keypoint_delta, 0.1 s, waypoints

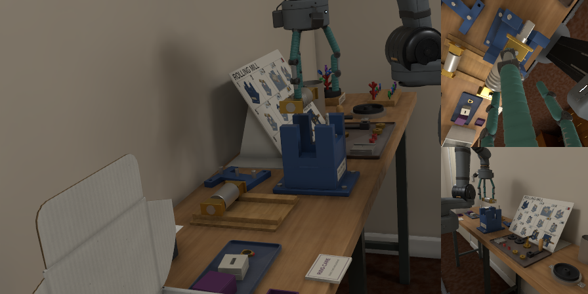R 175 264 1285, 0 100 0, 64 0 77, 92. Base. Camera 511, -3 28 96, 99 12 0

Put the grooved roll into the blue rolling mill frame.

R530515530508500505492500495
